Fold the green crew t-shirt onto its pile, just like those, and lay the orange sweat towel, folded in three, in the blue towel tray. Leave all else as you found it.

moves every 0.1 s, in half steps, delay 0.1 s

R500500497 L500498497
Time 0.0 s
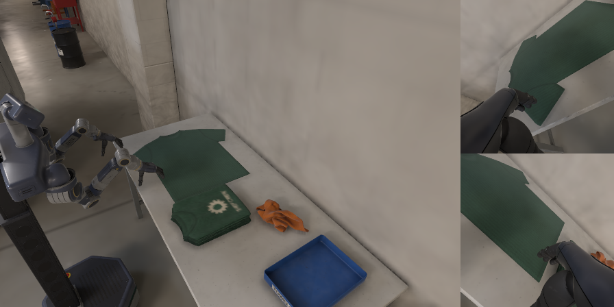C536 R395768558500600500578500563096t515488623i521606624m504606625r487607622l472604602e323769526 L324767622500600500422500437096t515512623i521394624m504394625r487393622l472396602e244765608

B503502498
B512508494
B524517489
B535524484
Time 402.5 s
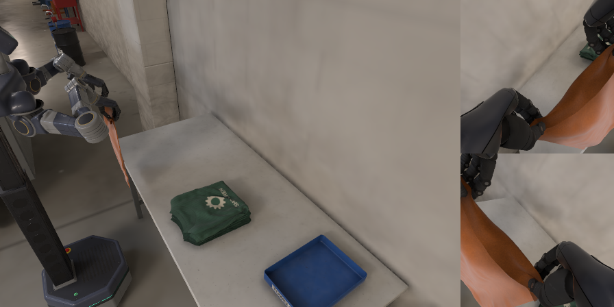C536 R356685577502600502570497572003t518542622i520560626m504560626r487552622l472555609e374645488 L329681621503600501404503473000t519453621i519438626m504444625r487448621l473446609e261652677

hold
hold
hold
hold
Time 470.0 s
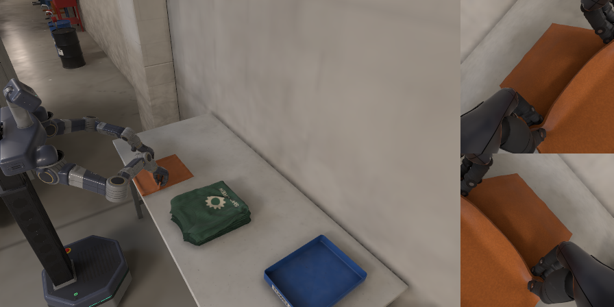C536 R397799587487598488569518570000t517540625i524552626m503548626r488547621l472549609e376729497 L369799632483598494406482471000t515462623i522450625m506451626r488453621l472451610e282745663

hold
hold
R500500503506498492500t500515494i496487495m501496497r500501500l500501500 L500500503505502491500t503473488i497519491m499510494r500499500l500499500
R502500504511496486500t499509496i497493497m501500498r500504501l500504500 L503500502505502484500t502483495i498509496m499503497r500495501l500496500
R502500504511498489500t499495499i499508500m500511500r500510500l499512501 L503498502504502485500t500501500i499494499m500489500r500490501l500487500
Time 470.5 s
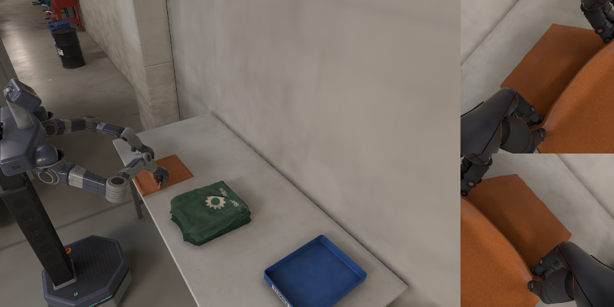C536 R397799587491599491569513571000t516540625i523553626m503548626r488547621l472549609e375731495 L370800633488599496405487472000t515462623i521450626m502452626r488453621l472451610e280746664

R505498504508498493500t499499500i499502499m501506500r500508500l500506500 L506498502503502490500t500502501i500495499m501493500r499490502l500494500
R505500504507500495500t499490501i499513500m501514500r500512500l500510500 L506500502503500492500t500513502i499486500m501484500r500490500l500489500
R503500505508500493500t500495501i499504499m501506500r500506500l501505499 L506500502502500491500t501508502i500492499m501494499r500495499l501495499e498498503
R503500505506500492500t500489500i500510499m500511500r500509500l500510500 L506500502502500491500t500512501i500488500m501489500r501490499l501489500
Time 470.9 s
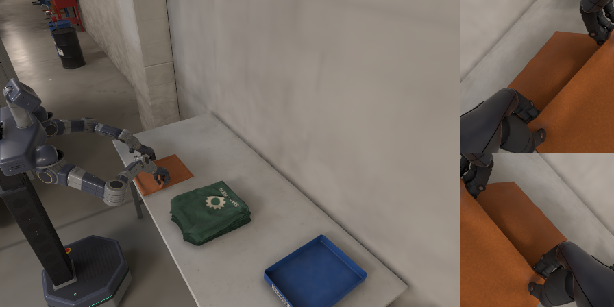C536 R399800589496600497569505572011t515535625i521561626m504560625r488559621l472560609e374733493 L372800633495600499404495472013t515467624i521438626m504439626r487441622l472439610e278747664

R503500505505500494500t500498500i500501500m500501500r500503500l500504500 L506498502502500491500t500503500i500498500m500498500r500495500l500495500
R503500505504500495500t500491500i500509500m500508500r500510500l500510500 L506500502502500494500t500508500i500492501m500491500r500490500l500490500
R506500505504500495500t500497500i500502500m500502500r500504500l501504500 L506500502502500494500t500502500i500498500m500497500r500496500l500496500
R505498507t500489500i500510500m500511500r500511500l501511500 L506500502t500509500i500492500m500491500r500490500l500490500
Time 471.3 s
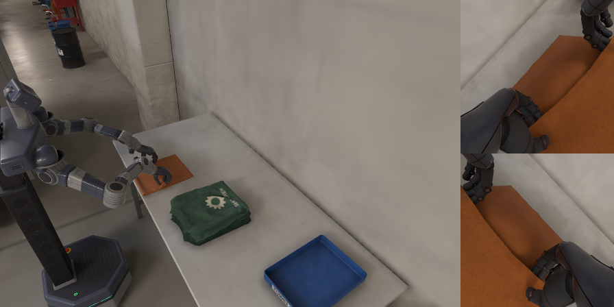C536 R400800590501600500569499572026t515527625i521568625m504567625r488567621l472569609e373734493 L374800634501600500404501472029t515475624i521431626m504431625r487431622l472429609e278748664

R505498507504500498500t500498500i500502500m500502500r500502500l500502500 L508498503501500496500t500503500i500498500m500498500r500497500l500497500
R505494507t500491500i500509500m500509500r500509500l500509500 L509492502t500508500i500492500m500492500r500492500l500492500
R505490504t500493500 L506490502t500506500
R502490504r500506500
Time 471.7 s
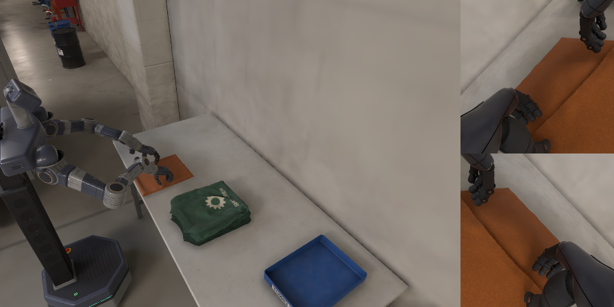C536 R402799592502600502569497572041t515519625i521575625m504575626r487575622l472578610e374734494 L376799635503600501404503472043t515482625i521424626m504424626r487424622l472422610e278747664

R499496502 L500496500
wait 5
L498498499
hold
hold
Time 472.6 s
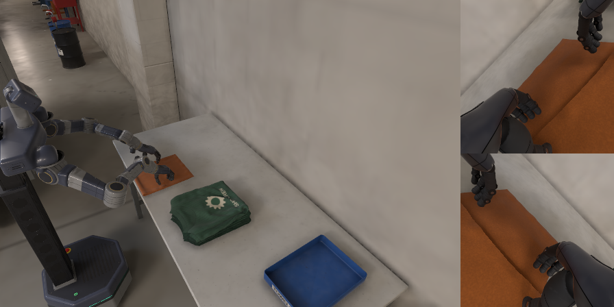C536 R402799592502600502569497572049t515515625i521578625m504578626r487579622l473581609e374734494 L376799635503600501404503472049t515485624i521421626m504421626r487421622l472419610e279747664

R491494495t500499500i500501500m500502500r500501500l500502500e501494498 L491494495t500501500i500499500m500499500r500498500l500498500
R485488490502500497500t500497500i500503500m500503500r500503500l500503500e499494489 L485488490500500497500t500503500i500497500m500497500r500496500l500496500
R477484484504500495500i500503500m500503500r500503500l500503500e494498478 L475484486502500494500
R469482481504500495500t500497500i500503500m500503500r500503500l500503500 L469482481503500492500t500503500i500497500m500497500
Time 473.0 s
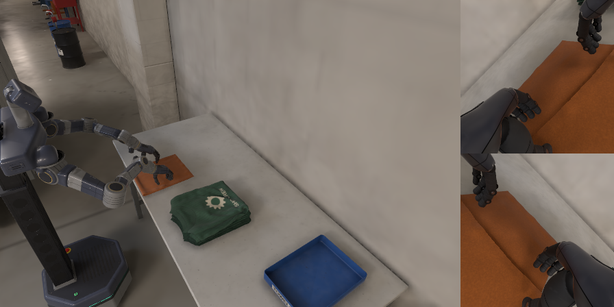C536 R400797590504600504569494572053t515513625i521581625m504581626r487581622l472584609e373734491 L374796633505600501404506472053t515487624i521419626m504419626r487418622l472415610e276748665

R465482480507500495500t500496500i500504500m500504500r500504500l500504500 L467484477503500492500t500504500i500497500m500497500r500497500l500497500
R463488479507500495500 L464488474502500494500i500497500m500497500r500497500
R460494476504500495500t500496500i500504500m500504500r500504500l500503500 L461492475501498496500t500504500i500496500m500496500r500496500l501497500
R460496476502502497500t500496500i500504500m500504500r500504500l500503499 L460496474501498496500t500504500i500496500m500496500r500497500l501498499e479510501
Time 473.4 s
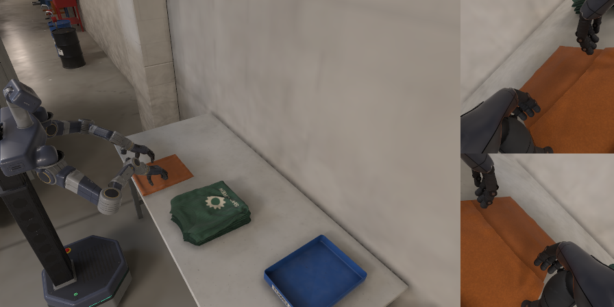C536 R392794586508599508569489572061t515509625i521585625m504585625r487585622l472588609e369737484 L366794628511599503405511472061t515491625i521415626m504415626r487414622l472412609e271751665

R457500477 L458500472m500496500r500497500l500497499
R456502475t501496500i500504500m500504500r500504500l500503499e486508479 L458502472t500504500i500496500m500496500r500496500l500496499
R457502477e488506480 L461504472
R460504476500502500500t500496500i500504500m500504500r500504500l500506498e485510480 L461506475500498500500t500504500i500496500m500496500r500496500l500495498
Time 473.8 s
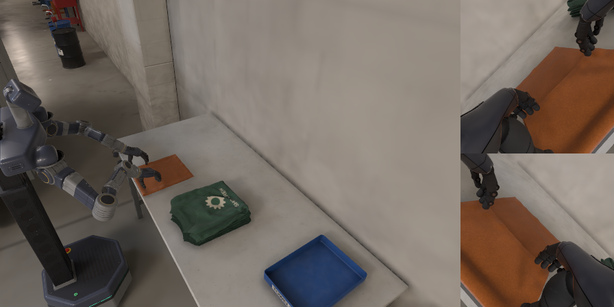C536 R382794580509599509570488571071t515504625i521590625m504590626r487591622l472592608e366739478 L357794621512599504405512471071t515496625i521410626m504410626r487410622l473408608e266754665

R466510478502502497500l500503499e479520478 L466508481501498496500
R475516480506500492500t500496500i500504500m500503500r500504500l500503499e471528475 L473514486502500491500t500504500i500496500m500497500r500496500l500497499
R481528485511500489500 L479528491505500484500m500498500
R487538487515500484500t500497500m500503500l500502499 L481538495508500481500t501503500m500498500r500497500l500498499
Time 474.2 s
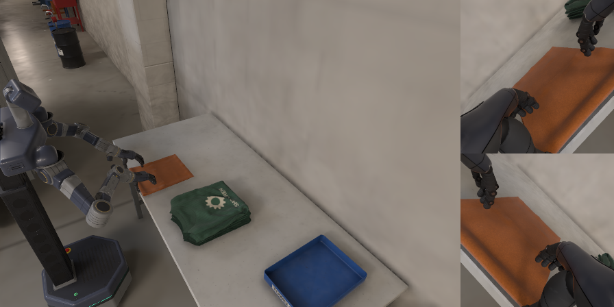C536 R378798576514598514569480569078t515500625i521594626m504593626r487594622l472595607e359746472 L352798619519598506406520471078t514500625i521406626m504407626r487406622l473405607e259759663

R489536491517500485500m500502500r500501500 L487536495506500479500
R492528494514500485500i500501500r500501500l500502499 L492528497506500479500i500499500m500498500
R495520496511500489500 L496522499505500484500t500501500
R497516500509500492500 L496516499504500488500
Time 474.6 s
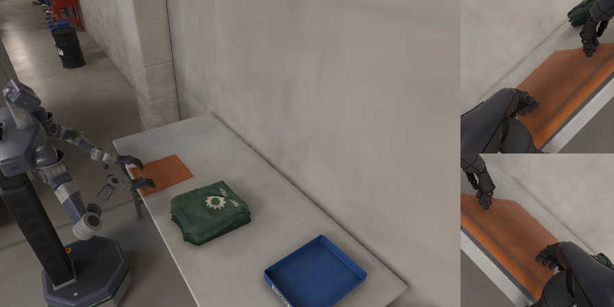C536 R377804575524594524567466566082t515498625i521595626m504595626r487595622l473595607e345757467 L351804618533594510410534472082t515502625i521405626m504405626r487404622l473406607e250765658

R497512500 L497512500e494502498
R498508499t500502500i500497500m500497500r500497500l500499500 L498508499t500497500i500503500m500503500r500503500l499500500
R498504496501500498500t500503500i499498500m500499500r500494500l500497501 L497504500501500498500t500493501m500502500r500505500l499502501
R495502496502500497500t501512501i499493501m500496500 L494500498501500496500t500498500i500502500m500503500r500502500
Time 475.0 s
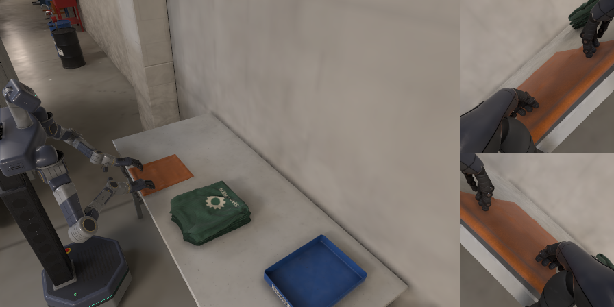C536 R377806576526593526566463566079t515500625i521594625m504594625r487593622l473591608e342759466 L351806619536593511411538473078t515499625i521406626m504406626r487407622l473408608e249765658

R495500496504500495500t500503500i500496500m500495500r500497500 L492500497502500494500t500499500m500500499r500504500l500501500
R495500496504500495500t500501499i500496500r500497500l499500500 L494500498502500494500t500493500i499504500m500502500l500501500
R497502495507500495500t500499499m500495500r500497500 L494500501501500493500t500499500i500503500m500503500l500502501
R497502495507500495500t500502500i500496500m500495500r500495500l499498500 L493500499502500491500t500497500i500504500m500505501r500505500l500504501
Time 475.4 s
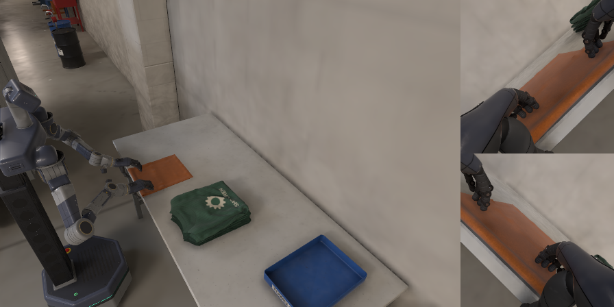C536 R376806575530590531564457564070t515505624i521590626m504590625r487588622l473587610e337762464 L350806618541590512414543473071t515495625i521409626m504408625r487411622l472410609e246766657

R494500495505500494500t500505500i500496500m500495500 L494500498503500492500t500498499i500504500m500505500
R494500495506500492500i500496500m500495500r500495500l499500499 L494500498502500491500t500494500i500505500m500505500r500505500l500505500
R495500496508500493500i500496500m500495500l499502499 L494502498503500490500t500497500i500505500m500505500r500504500
R495502496508500493500t500504500i500495500m500495500r500495500l499503498 L494500498504500488500t500496500i500505500m500505500r500505500l500504500
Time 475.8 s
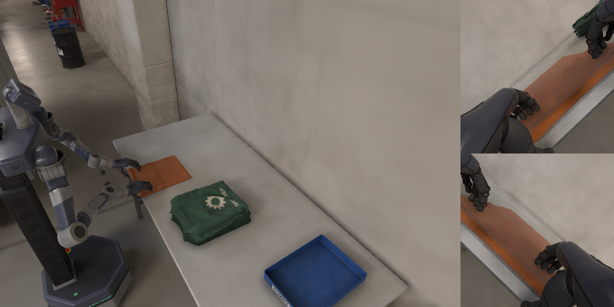C536 R375806574535587534562451562062t515509624i521586626m504585626r487583622l473583611e329765463 L349806618547587514417549474062t515491625i521414625m504413626r487416622l472416609e243767656

R495502496509500492500t500504500m500495500l499503498e464512497 L494500498504500488500i500505500m500505500r500505500l500503500
R494500495509500492500t500504500i500495500m500495500l499508498 L493502499503500490500t500497500i500505500m500505500r500503500
Rt499500500i500499500m500499500r500498500 L494500498501500493500t500496500i500505500m500505500
R498500499501500498500t500510499i500495499m500497499r500497500 Lt500492499m500502499r500503500l500503500
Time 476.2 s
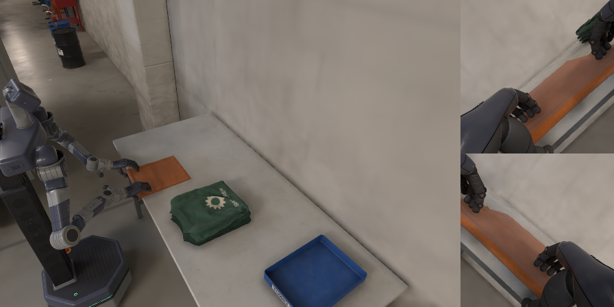C536 R375806574539583539559445559054t515513624i521581626m504581626r487579622l472588610e322767462 L348806618553583516421556475053t515488625i521420626m504419626r487420622l472419609e241768655

Rt501520497i500490499m500494499r500496500l500502499 Lt500498500i500502500m500502500r500501500l500500499
Rt501522496i500488499m500493499 Lt500495500i500504500m500503500r500505500l500505500
Rt501515498i500493500r500496500l500499500 Lt500494500i500505500m500504500r500505500
Rt500509499i500497500r500495500l500498500 Ll500505500
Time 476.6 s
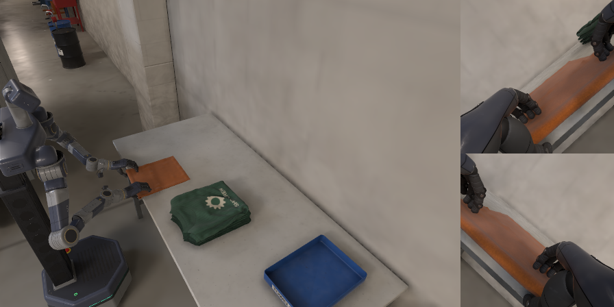C536 R374806574539583539559445559042t516519624i521575625m504576625r487575622l472590609e322767462 L348806617553583516421556475046t515483625i521423626m504422625r487425622l472423609e240768654

Rt500506500 Lt500494499i500505499m500504499r500504500l500504500
Rr500497500 Lt500495499i499503499r500504500l500503500
Rt500505499i500499500l500499500e507498501 Lt500497500m500502500l500502500
R503496500t500504499m500499500r500498500e517492498 L500496503t500498500l500502500
R503492500l500499500e522490497 L500490503i500501500l500501500
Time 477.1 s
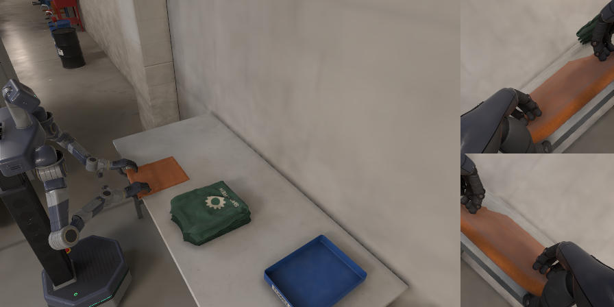C536 R374806574539583539559445559043t516517624i521575625m504575625r487572622l472587609e323766462 L348806618553583516421556475043t516483625i521426625m504425625r488429622l472427609e240768655

R502488501t499503500i500501500r500501500l500498500e520490498 L499486502t500498499i500500501r500499500l500499500
R500484500499500502500t499501500i499500500m500501500r500503500l500495500e517488498 L498484499500500503500i500499500r500498500l500497500
R498482499499500502500t499506500i500498500m500500501r500499500l500487500e517488498 L498486499t499498500i500499500r500495500l500495500
R497486498497500500500t500509499i500496500m500499500l500488500 L496488499500500503500t499499500i500502500m500503500r500499500l500499500
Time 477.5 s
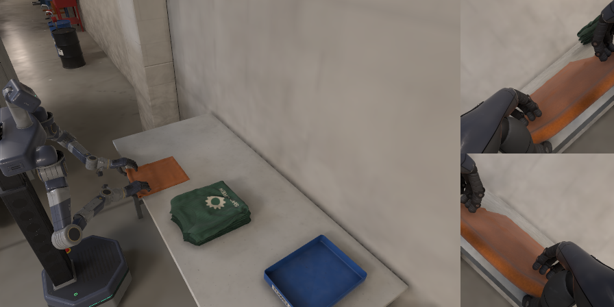C536 R374803574538584539559446560043t516516624i521574625m504575625r487573622l472580609e327764461 L348803618552584516420554475043t516483624i521426625m504425625r487427622l472425609e241767655

R498490496496500502500 L494490498499500504500t500492500i500504500m500501500r500504499l500504500
R497490498496500505500t500508499i500497500m500498500r500498500l500496500 L494492498498500506500t500492499i500504500m500501500
R497494498m500498500r500498500 L494496498t500491499i500504500m500502500r500505500l500504500
R495500496500500500500t499506499i500498500m500498500r500498500l500498500 L494500498i500503500r500504500l500503500
